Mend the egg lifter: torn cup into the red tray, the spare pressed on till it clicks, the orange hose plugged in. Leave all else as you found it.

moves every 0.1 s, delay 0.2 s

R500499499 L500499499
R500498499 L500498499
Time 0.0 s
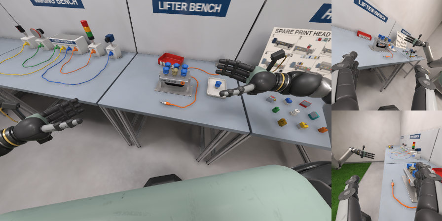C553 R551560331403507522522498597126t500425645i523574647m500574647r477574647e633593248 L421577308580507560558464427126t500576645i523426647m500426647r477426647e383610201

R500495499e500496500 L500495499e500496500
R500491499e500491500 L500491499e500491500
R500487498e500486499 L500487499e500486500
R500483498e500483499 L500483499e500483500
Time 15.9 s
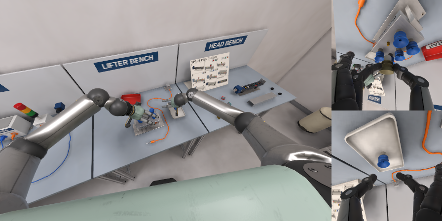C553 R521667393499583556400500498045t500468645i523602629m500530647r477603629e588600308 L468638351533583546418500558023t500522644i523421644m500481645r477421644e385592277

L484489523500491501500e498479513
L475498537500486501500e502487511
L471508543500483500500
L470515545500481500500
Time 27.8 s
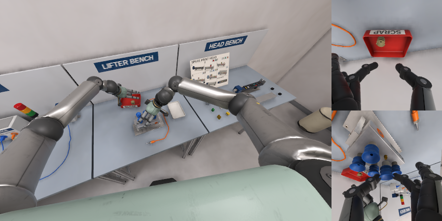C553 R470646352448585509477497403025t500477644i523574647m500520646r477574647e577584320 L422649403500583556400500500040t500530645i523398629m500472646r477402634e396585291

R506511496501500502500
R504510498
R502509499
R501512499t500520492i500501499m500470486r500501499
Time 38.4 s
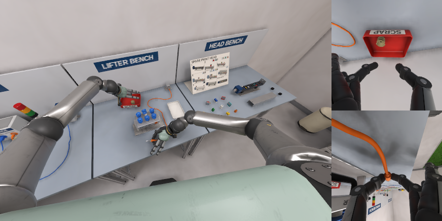C553 R482676322434575495508501400009t500489643i523588640m500515645r477587641e596601301 L422649403500583556400500500040t500530645i523398629m500472646r477402634e396585291

R513488493494527502500t500516492i500497502m500472486
R515493493494527502500t500520489i500498501m500467482e519503478
R517496495494528503500t500524486i500499500m500463477r500498501e516503478
R517499499494529503500t500527484i500501499m500459473r500498501e511505480
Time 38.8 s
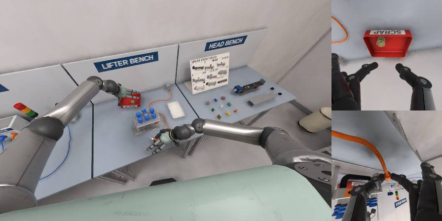C553 R486669320434574517467492406010t500488644i523582644m500515645r477581644e606603292 L422649403500583556400500500040t500530645i523398629m500472646r477402634e396585291

R514500505495528502500t500530481i500499500m500455468
R509499511495528502500t500525485i500497501m500460475r500498501
R502496516494527502500t500520489i500494503m500468482r500496501
R498493518494525501500t500514493i500495502m500475488r500497501
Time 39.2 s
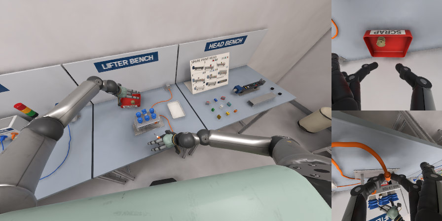C553 R493669322444574537431483429009t500488644i523581644m500515645r477579645e612605283 L422649403500583556400500500040t500530645i523398629m500472646r477402634e396585291

R495491518495523501500
R494492515497517501500t500515493i500499500
R495493511499510501500i500501499r500501499
R498495506i500502499
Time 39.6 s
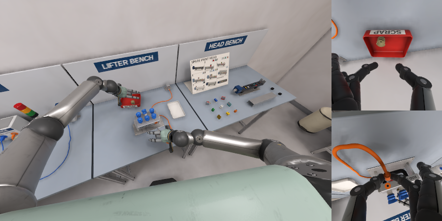C553 R492666330458576549411476460010t500487644i523575646m500515645r477576646e605611282 L422649403500583556400500500040t500530645i523398629m500472646r477402634e396585291

R500498501500501500500
hold
hold
hold
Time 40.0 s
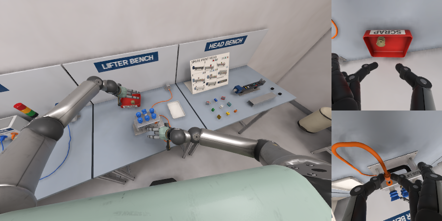C553 R491665333460576551409476466010t500487644i523577645m500515645r477576645e602614283 L422649403500583556400500500040t500530645i523398629m500472646r477402634e396585291

hold
hold
R500500499
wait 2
L509497492500501498500
L518494483499504496500
R500499498 L527491475497508490500
L535489469496512484500e489502490
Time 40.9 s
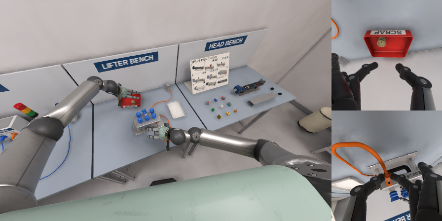C553 R491665333460576551409476466010t500487644i523577645m500515645r477577645e602614283 L423649402502583556400501501040t500530645i523398629m500472646r477402634e396586290

L540487466495516479500
L542487466494519476500
L543491466494519476500
L542496467494517478500
